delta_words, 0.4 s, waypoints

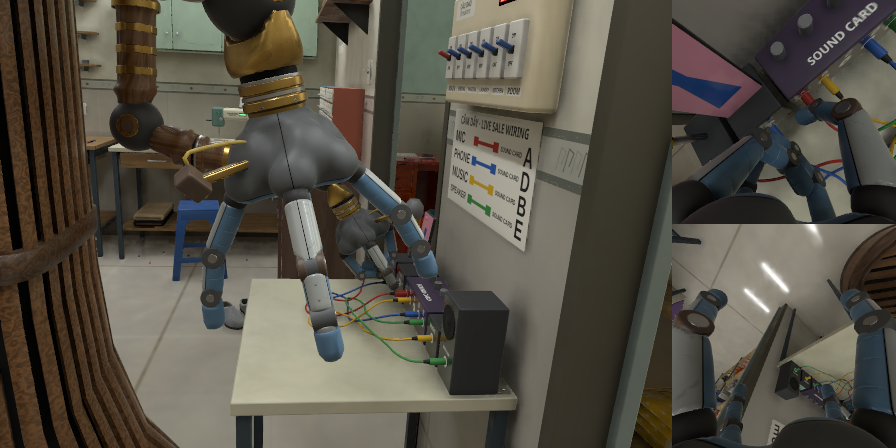R -7 201 488, 25 97 3, -10 0 100, 195, tips 0 -110 179, 109 0 179, 0 109 179, -109 0 179. L 140 424 1083, 54 84 -6, 10 -14 -98, 43, tips 0 35 171, -27 0 110, 1 -27 176, 15 0 140. Base. Camera 1248, 1 26 96, 100 -4 0

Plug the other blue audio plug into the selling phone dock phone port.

R left 1t500500500i500500500m500500500r500500500 L left 14 down 2 away 4 tipaway 1 ccw 1 tipright 10 open 1t500495496i501500503m499494503r507500488 B500500500
